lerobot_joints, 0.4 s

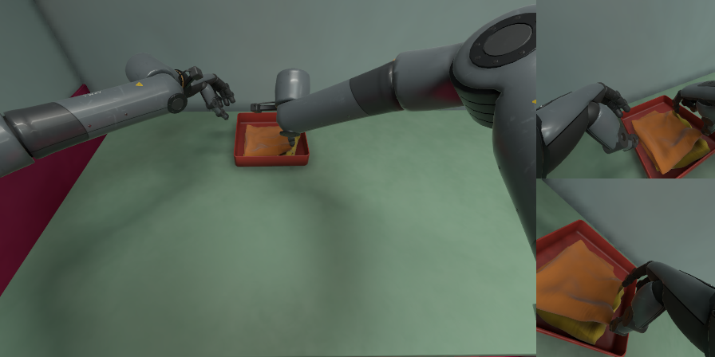R joints 105 32 -122 79 73 -47 86, 723 -73 71, -1 -14 -99, 99 -10 0, 44, tips 17 5 124, 27 87 125, 6 44 75, -13 40 67. L joints 69 60 -70 90 75 -31 55, 730 114 153, 6 -52 -85, -99 9 -13, 44, tips 17 -16 123, 26 -77 125, 6 -77 124, -15 -77 121. Torso joints 586. Base. Head 0 49. Camera 129 0 538, 66 0 -75, 0 -100 0
{"right_j1.pos": 104.7, "right_j2.pos": 32.1, "right_j3.pos": -121.8, "right_j4.pos": 79.2, "right_j5.pos": 73.3, "right_j6.pos": -47.3, "right_j7.pos": 85.9, "right_grip.pos": 46, "right_thumb_x.pos": 16.8, "right_thumb_y.pos": 5.1, "right_thumb_z.pos": 123.9, "right_index_x.pos": 27.3, "right_index_y.pos": 87.4, "right_index_z.pos": 125.2, "right_middle_x.pos": 5.6, "right_middle_y.pos": 43.7, "right_middle_z.pos": 75.0, "right_ring_x.pos": -13.1, "right_ring_y.pos": 40.3, "right_ring_z.pos": 66.7, "left_j1.pos": 69.3, "left_j2.pos": 60.1, "left_j3.pos": -70.3, "left_j4.pos": 90.2, "left_j5.pos": 75.2, "left_j6.pos": -31.1, "left_j7.pos": 54.9, "left_grip.pos": 46, "left_thumb_x.pos": 16.8, "left_thumb_y.pos": -16.2, "left_thumb_z.pos": 123.2, "left_index_x.pos": 26.3, "left_index_y.pos": -77.0, "left_index_z.pos": 124.6, "left_middle_x.pos": 5.6, "left_middle_y.pos": -76.8, "left_middle_z.pos": 124.3, "left_ring_x.pos": -15.3, "left_ring_y.pos": -77.3, "left_ring_z.pos": 121.0, "t1.pos": 586.0, "forward.pos": 0.0, "left.pos": 0.0, "turn_left.pos": 0.0, "pan.pos": -0.1, "tilt.pos": 48.7}

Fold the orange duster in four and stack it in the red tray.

{"right_j1.pos": 104.4, "right_j2.pos": 31.5, "right_j3.pos": -121.8, "right_j4.pos": 78.9, "right_j5.pos": 73.2, "right_j6.pos": -47.8, "right_j7.pos": 86.8, "right_grip.pos": 45, "right_thumb_x.pos": 17.0, "right_thumb_y.pos": 5.9, "right_thumb_z.pos": 123.9, "right_index_x.pos": 27.3, "right_index_y.pos": 86.8, "right_index_z.pos": 125.4, "right_middle_x.pos": 5.6, "right_middle_y.pos": 43.7, "right_middle_z.pos": 75.1, "right_ring_x.pos": -13.1, "right_ring_y.pos": 40.4, "right_ring_z.pos": 67.2, "left_j1.pos": 69.3, "left_j2.pos": 60.1, "left_j3.pos": -70.3, "left_j4.pos": 90.2, "left_j5.pos": 75.2, "left_j6.pos": -31.1, "left_j7.pos": 54.8, "left_grip.pos": 46, "left_thumb_x.pos": 16.4, "left_thumb_y.pos": -16.1, "left_thumb_z.pos": 123.0, "left_index_x.pos": 26.2, "left_index_y.pos": -77.1, "left_index_z.pos": 124.6, "left_middle_x.pos": 5.6, "left_middle_y.pos": -76.9, "left_middle_z.pos": 124.3, "left_ring_x.pos": -14.9, "left_ring_y.pos": -77.4, "left_ring_z.pos": 121.0, "t1.pos": 586.0, "forward.pos": 0.2, "left.pos": 0.0, "turn_left.pos": 0.0, "pan.pos": -0.1, "tilt.pos": 48.7}
